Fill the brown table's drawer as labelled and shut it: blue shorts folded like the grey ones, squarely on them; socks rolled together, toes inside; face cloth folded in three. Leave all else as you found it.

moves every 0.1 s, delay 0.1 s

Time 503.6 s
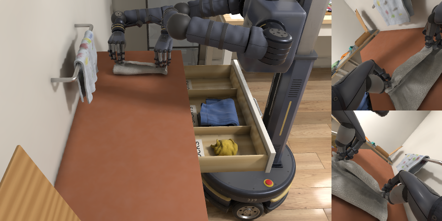C539 R451685571503586450505450414000t515538625i522554627m507553627r488547622l472549609e521653630 L494686564493599488526513596000t513460625i522447627m501449626r487453622l472451609e515620520

R499506505495500500500 L502503510499500503500
R500506505495500500500 L502504509499500503500
R500506505495500500500 L502505508499500503500
R499506504495500500500 L501506508500500503500
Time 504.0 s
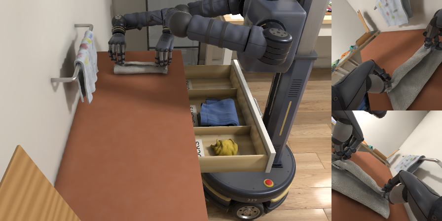C539 R451687573503582443505443418000t515538625i522554627m507553627r488547622l472549609e521654629 L495687568489599487525515596000t513459625i522447627m501449626r487453622l472451609e516620524

R499506504495500500500 L501506507500499502500
R500505503496500500500 L501505505499499502500
R500503502 L501503503
L501501502
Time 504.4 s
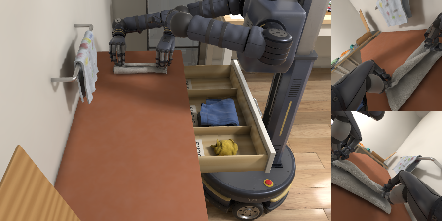C539 R451690574503578437505437422000t515539625i522554627m507553627r488547622l472549609e521654625 L495690571486598485523518596000t513459625i522447627m501449626r487453622l472451609e518623528

R500500500500500500500
hold
hold
R500500501502501500500t506543475i497474487 L500500501502500499500t508458476i496527487
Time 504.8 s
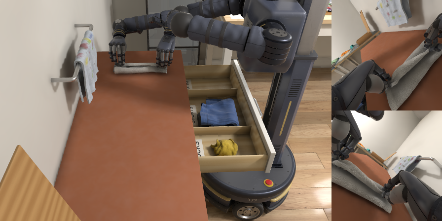C539 R451690574503578437505437422000t515539625i522554627m507553627r488547622l472549609e520654625 L495690571486598485523518596000t513459625i522447627m501449626r487453622l472451609e518623529

R500500502504501501500t504532484i498482492m498491494r500504500l499504501 L501500502503500499500t506471485i498517492m503507495r500494501l499494501
R501500502504501501500t501508495i499501498m498505498r499513500l499510501 L501500503503500499500t503497497i499498498m502491499r500487501l498485501e498505496
R501499502504501501500t500490499i499509498m498513499r500517500l500516500 L501500503503500499500t501517500i498483499m502486499r499478500l500478500e498506496
R501499502504501501500t500487500i500513499m499513499r501513500l501515500 L500500502503500499500t500521500i496481499m501483499r500484499l501483500e498505496
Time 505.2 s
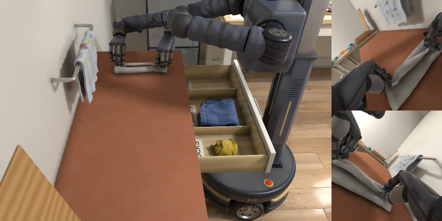C539 R451690575502581441504441420001t515539625i521555627m505554626r487551622l471553610e522655629 L495690572487598489523514596000t515459624i526447626m502446626r487448622l471445610e517624528

R501500503505501501500t500484501i500513499m499512499r501510500l501510499 L500500503503500499500t501523501i497482499m501485500r501492499l501491499e499502498
R501500502505501501500t500492500i500507500m500504499r500505500l501506499 L500499503503500499500t500510500i498493500m501492500r501494500l501495499e499502498
R501499502504501501500t500498500i500501500 L501499503503500499500t500501500i499499500e498505495
R500499502504501501500 L501499502503500498500
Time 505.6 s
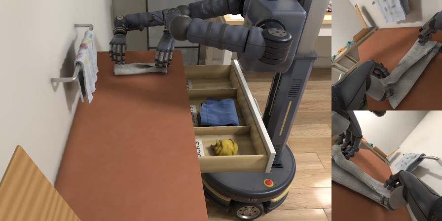C539 R451690577500585447504447415028t515525624i521569625m504568625r488567622l472568609e523655634 L496690574489599494524509597039t515481624i521426625m504428625r488431622l472428609e517626526

R501499503505501501500t500502500 L500500502503500498500
R502501504504501500500t500501500i500499500 L500501505504500499500
R502500505503501500500 L499500508505500499500e498506498
R502501505503501501500 L499499508505500498500e499507497
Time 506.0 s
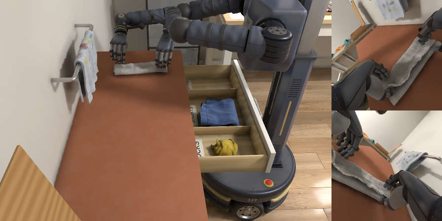C539 R451690578498588452503452412026t515527624i521567625m504568625r487568622l473569609e524654636 L496690575491600498524504597036t515478624i521428625m504428625r488428622l472426609e516626525

R502500505503500501500 L499499507505500498500e499506497
R502500505502500501500e502497507 L499499507506500498500e499504497
R503501505503501501500 L499500507506500498500
R502500506503501500500 L499500508505500498500
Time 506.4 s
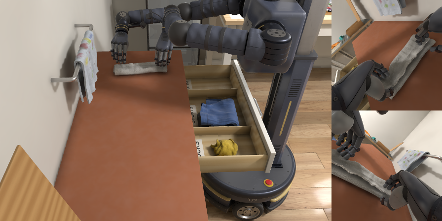C539 R452691580497590456503456410026t515527624i521567625m504567625r487568622l473569609e525655640 L495690579494600507524495597036t515478624i521428625m504428625r488428622l472426609e516629524

R502501505503501500500 L499500508505500498500
R502501506 L499500507506500498500
R503501506502501501500 L498500507506500499500
R503501506502501501500 L498499507505500499500
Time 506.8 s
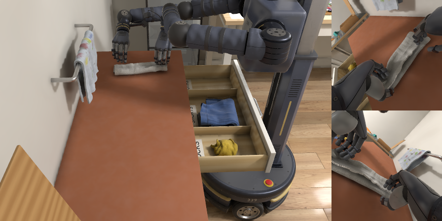C539 R453691583496591460502460409026t515526624i521567625m504567625r487568622l473569609e527655643 L495690583497599515523486596036t515478624i521428625m504428625r488428622l472426609e516630523

R504501506502502500500 L499499507505500499500
R503501506501502500500 L499499507505500499500
R503501505501501501500 L498499507505500499500
R503501506502501501500 L498500507505500498500
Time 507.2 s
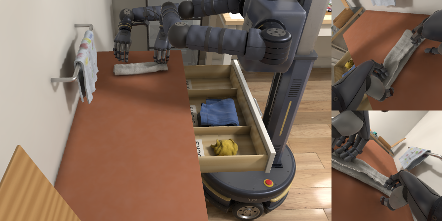C539 R454692586493592462500462407026t515527624i521567625m504567625r487568622l473569609e529656648 L494689587498597523523478595036t515478624i521428625m504428625r488428622l472426609e515631522

R503501506502501500500 L499500506504500499500
L500499504503500500500
hold
hold
